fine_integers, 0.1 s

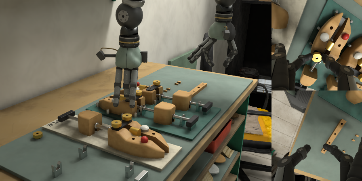R 379 -282 1036, -1 0 -100, 85 52 0, 31, tips 0 -25 145, 23 102 130, 0 23 146, -23 103 129. L 542 61 991, 1 0 -100, 41 -91 0, 20, tips 0 20 145, 23 -85 143, 0 -17 146, -23 -79 145. Base. Camera 52 790 1320, 51 -79 -34, -84 -54 1
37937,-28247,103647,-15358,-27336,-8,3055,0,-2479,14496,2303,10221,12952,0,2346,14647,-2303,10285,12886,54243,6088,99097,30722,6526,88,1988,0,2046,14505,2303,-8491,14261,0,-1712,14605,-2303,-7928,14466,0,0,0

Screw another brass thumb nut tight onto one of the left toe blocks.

37862,-28257,103679,-15363,-27340,-9,3088,0,-2521,14506,2303,10162,12958,0,2358,14642,-2303,10276,12896,53980,5981,99130,31367,-1512,68,471,0,872,14102,2303,-8824,14016,0,-232,14103,-2303,-7869,14499,-10,3,3
